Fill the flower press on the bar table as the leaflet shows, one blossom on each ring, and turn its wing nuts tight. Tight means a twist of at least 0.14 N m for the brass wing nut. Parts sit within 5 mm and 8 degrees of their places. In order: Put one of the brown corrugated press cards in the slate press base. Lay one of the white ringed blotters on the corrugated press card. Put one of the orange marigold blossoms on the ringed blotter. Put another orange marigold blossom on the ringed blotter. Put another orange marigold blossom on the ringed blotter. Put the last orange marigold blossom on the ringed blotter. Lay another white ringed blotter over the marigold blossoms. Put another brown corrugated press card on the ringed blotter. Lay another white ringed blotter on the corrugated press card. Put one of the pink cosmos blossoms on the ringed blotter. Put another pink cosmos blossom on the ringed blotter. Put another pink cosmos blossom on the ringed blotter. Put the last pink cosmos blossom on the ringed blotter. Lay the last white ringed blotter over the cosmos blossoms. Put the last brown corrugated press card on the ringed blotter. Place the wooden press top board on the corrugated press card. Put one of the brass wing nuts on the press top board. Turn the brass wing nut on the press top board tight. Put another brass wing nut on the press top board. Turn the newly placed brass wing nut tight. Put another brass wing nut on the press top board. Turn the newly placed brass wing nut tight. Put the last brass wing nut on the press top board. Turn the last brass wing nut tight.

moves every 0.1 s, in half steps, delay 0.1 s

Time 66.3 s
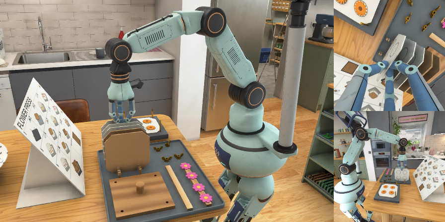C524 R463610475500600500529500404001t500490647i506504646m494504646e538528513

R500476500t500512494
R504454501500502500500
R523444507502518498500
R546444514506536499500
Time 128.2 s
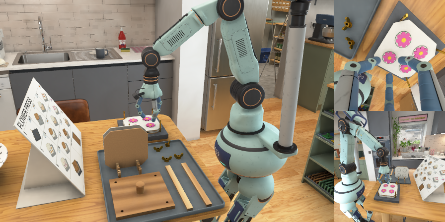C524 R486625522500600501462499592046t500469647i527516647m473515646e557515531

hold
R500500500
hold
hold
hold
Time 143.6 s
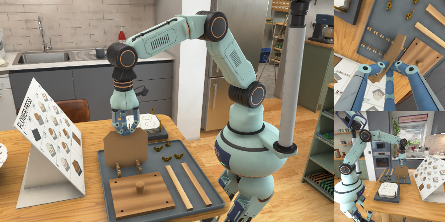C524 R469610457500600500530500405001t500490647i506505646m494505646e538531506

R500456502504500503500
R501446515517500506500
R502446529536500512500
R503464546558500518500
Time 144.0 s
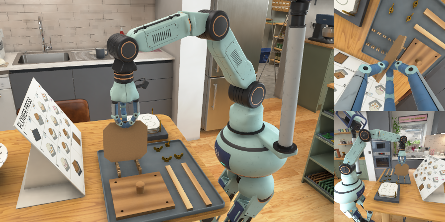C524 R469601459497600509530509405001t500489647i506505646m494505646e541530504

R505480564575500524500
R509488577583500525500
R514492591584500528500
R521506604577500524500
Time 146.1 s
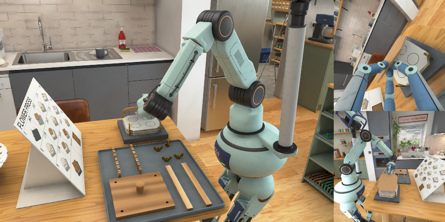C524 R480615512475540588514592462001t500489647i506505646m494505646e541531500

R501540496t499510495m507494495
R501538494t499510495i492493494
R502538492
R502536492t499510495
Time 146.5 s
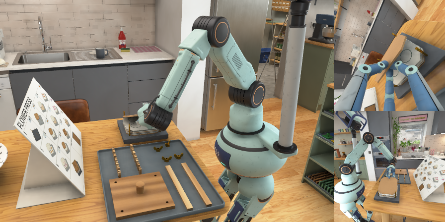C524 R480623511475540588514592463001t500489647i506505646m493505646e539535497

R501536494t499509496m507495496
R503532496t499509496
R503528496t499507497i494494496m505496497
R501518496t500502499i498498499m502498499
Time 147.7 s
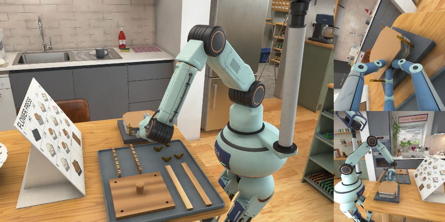C524 R482633506475540588514592462018t500482646i514508646m486508646e536541492

R505506485i499499501m501499501
R500510498i498499501m502499500
R496510507
R499500504m502499500
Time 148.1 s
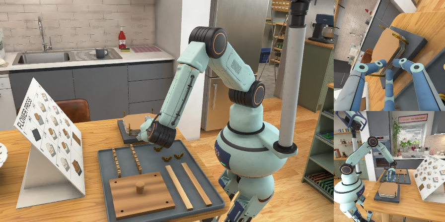C524 R483634503475540588514592462018t500484647i515509647m484509647e536542490

R503488495
R505476487
R505472487
R501480494
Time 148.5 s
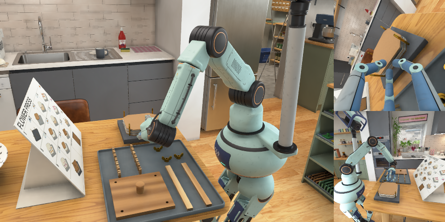C524 R484631502475540588514592462016t500484647i514508647m486508647e538540490

R500492498
hold
hold
R498484500495500497500t500496500i503502500m496502500
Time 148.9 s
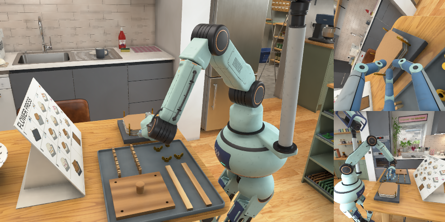C524 R484629501475540588514592462016t500484647i514508647m486508647e538540490

R498466502485500495500
R499456506469500492500
R497454514454500486500t500495500i504503500m496503500
R492458531440500482500t500493500i507504500m493504500
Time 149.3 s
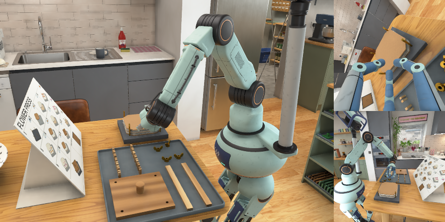C524 R484622502477556580518583448023t500480647i517510647m483510647e542532497

R484462550429502477500
R478470565425502476500m496502500
R477478571429500479500
R476482567437500481500
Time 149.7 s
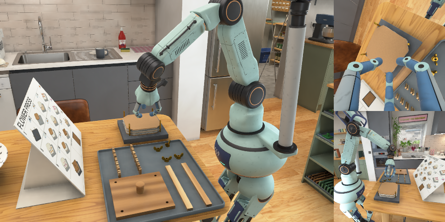C524 R480616512489591540528542413037t500473647i523513647m477513647e553518519

R478484555446500485500
R483488541459498490500
R490492531471498492500
R495496515485500495500
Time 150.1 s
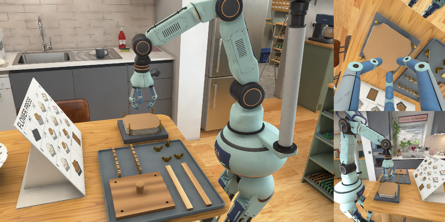C524 R476613523499600505531505405038t500473647i524514647m477513647e556515530

hold
hold
hold
hold
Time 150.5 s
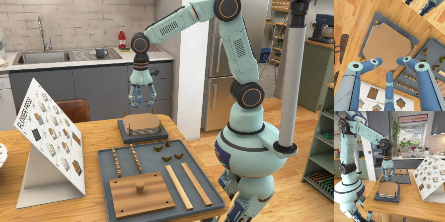C524 R476613524500600501531501405038t500473647i524514647m477513647e555516531

R502504478500498500500
R503506454500496500500
R507508426500494500500
R507510406500494500500
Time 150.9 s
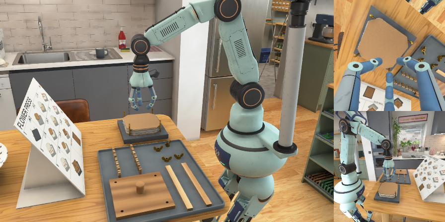C524 R477614514500600501533501406038t500473647i524514647m477513647e555516529

R509512389500494500500
R509514377498492500500
R510514371498490500500
R512514372498492500500
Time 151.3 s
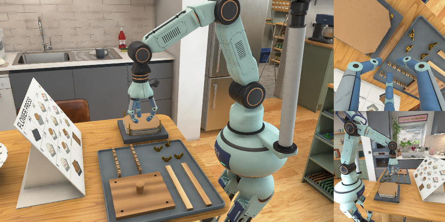C524 R479617488500600501539501408038t500473647i524514647m477513647e551519521

R513514370498492500500
R510514371498492500500
R511516369498490500500
R510518371498490500500
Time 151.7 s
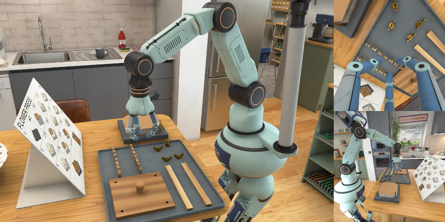C524 R481620459501600501545501411038t500473647i524514647m477513647e545526508

R510522373498492502500
R509528375498492502500
R509530386498492500500
R508528404498494500500
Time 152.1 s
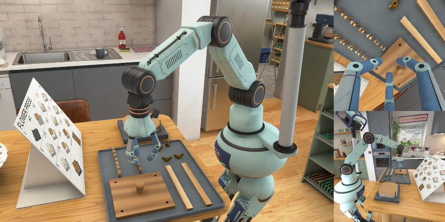C524 R483625433500600502550501414038t500473647i524514647m477513647e540537492

R505524426498494500500
R502518449
R501510474
hold
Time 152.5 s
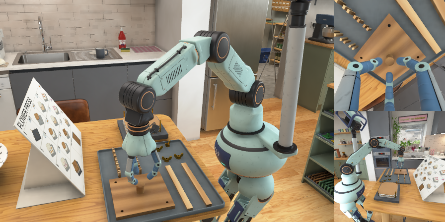C524 R484629421501600501553501415038t500473647i524514647m477513647e538544485

R500500500
hold
hold
R498518502500498502500
R497536504498498502500t500505500i495497500m505498500
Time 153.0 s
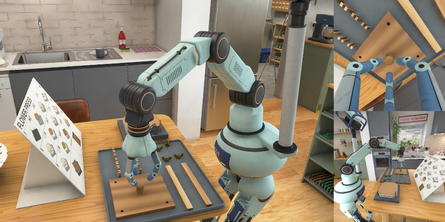C524 R484629420500600501553500415038t500473647i524514647m477513647e538545484

R498542502
R500536500t500505500i495497500m505497500
R500522500t500505500i495497500m505497500
R500506500t500505500i495497500m504497500
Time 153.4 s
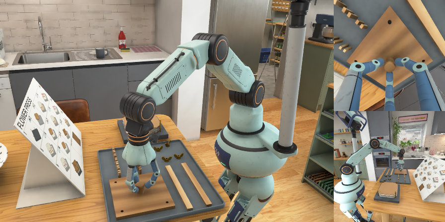C524 R484637421500600500554500416028t500478647i519511647m481511647e537547484

Rt500505500i495497500m505497500
Rt500505500i499499500m505497500
Rt500502499i496498498m504498498
Rt500505497i491495495m507496495
Rt500506496i490494494m509495494
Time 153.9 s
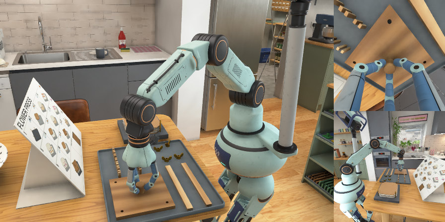C524 R484638421500600500553500416021t500482648i517510648m484509648e537547483

Rm508495496
Ri491495496
hold
Rm509496496
hold
Rm509495496
Rt500507497
Ri490495495
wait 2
R500486500
R500472500
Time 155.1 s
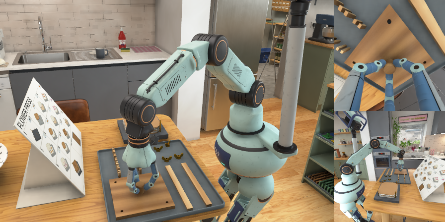C524 R484638421500600500553500416019t500483646i515509647m485509647e537546484

R501454504m510495495
R500440510i490494495
R497432534t500508497i489494495m511494494
R495432562i489493494m512494494
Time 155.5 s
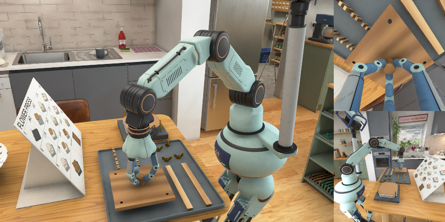C524 R483627422500600499554500416019t500483646i515509647m485509647e539541488

R492442586
R492458600
R490478606
R490492608
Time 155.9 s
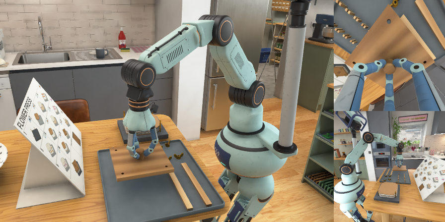C524 R482617439499600499553500415019t500483646i516508647m485509646e542531498

R489498612
R491500611
R491500611
R491500611
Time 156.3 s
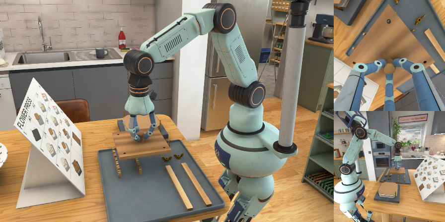C524 R480616467500600499554499416019t500483647i516508647m485509646e548522514

R490498610
R490498610
R491500611
R491500613
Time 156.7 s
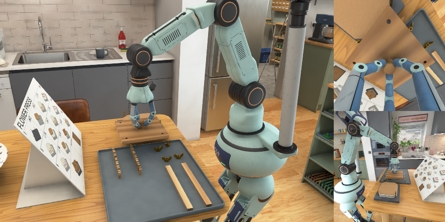C524 R478617491500600499554499416019t500483647i516508647m485509646e552518524

R490500608t500509496i488495494
R488500606
R491500594
R492498576
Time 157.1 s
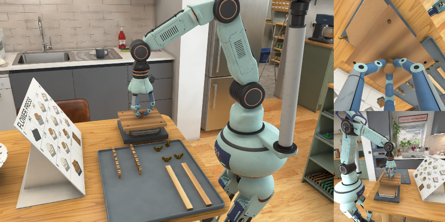C524 R476617515500600499554500416019t500483646i515509647m485509646e553516530

R495498556
R496500540
R498500520
R501498506
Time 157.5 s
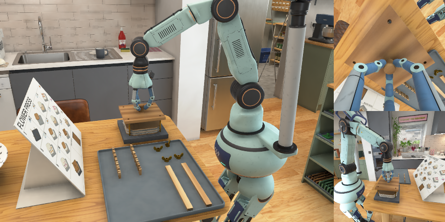C524 R475617526500600500554500416019t500483646i515509647m485509646e553516532

hold
hold
hold
hold
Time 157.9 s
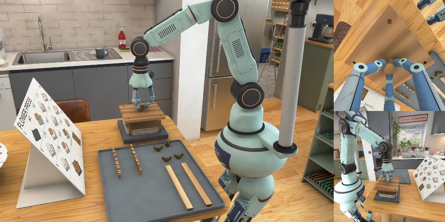C524 R475617527500600500554500416019t500483646i515509647m485509646e553516532

hold
R498500500
hold
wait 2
R504506499
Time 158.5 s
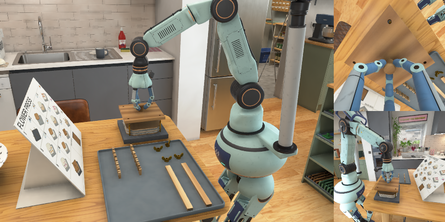C524 R475617527500600500554500416019t500483646i515509647m485509646e553516532

R506514499500498500500
R504510499
hold
hold
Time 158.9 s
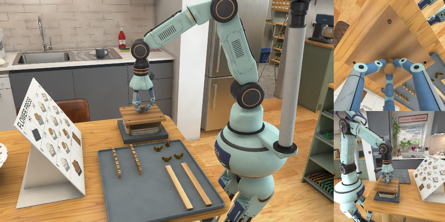C524 R476619527500600500554500416019t500483646i515509647m485509646e553517532

hold
hold
R500500500502500502500
R498500502
R500500502
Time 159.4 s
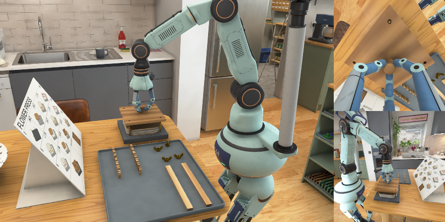C524 R475619527499600501554501416019t500483646i515509647m485509646e553516532

R500502500
R500504500
R500506500i489494495
R500506500
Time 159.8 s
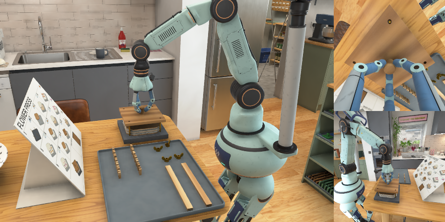C524 R475621527499600501554501416019t500483646i515509647m485509646e552517532

R500506500
hold
hold
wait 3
R500512500
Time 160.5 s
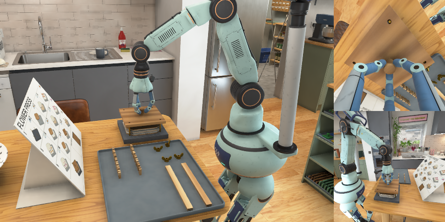C524 R475622527499600501554501416019t500483646i516509647m485509646e552517532

R500524500
R500522500
R500516500t500507497i491495496m509495496
Rt500502499i497498499m503498499
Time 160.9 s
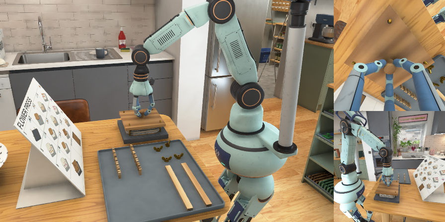C524 R475626527499600501554501416019t500483646i516509647m485509646e550518532

Rt500499500i501501500m499501500
Rt500497500i503502500m497502500
Rt500495500i504503500m496503500
Rt500493500i506504500m494503500
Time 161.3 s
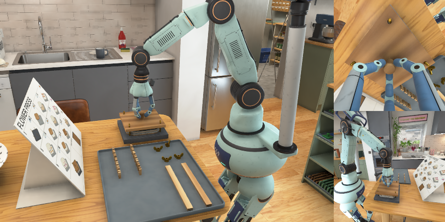C524 R475626527499600501554501416024t500481647i517510647m483510647e550518532

Rt500495500i504502500m496502500
hold
hold
hold
R500486500
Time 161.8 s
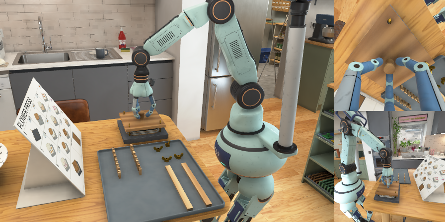C524 R475626527499600501554501416034t500475647i522513647m478512647e550518532

R500470500
R502456500
R500450500
R500454500
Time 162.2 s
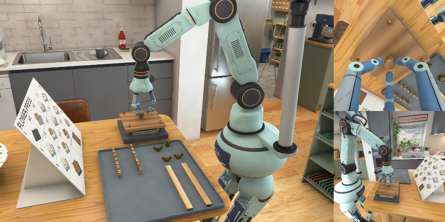C524 R475619527499600501554502416034t500475647i522513647m478512647e554516532

R500466500
R498480500
R500494500
hold
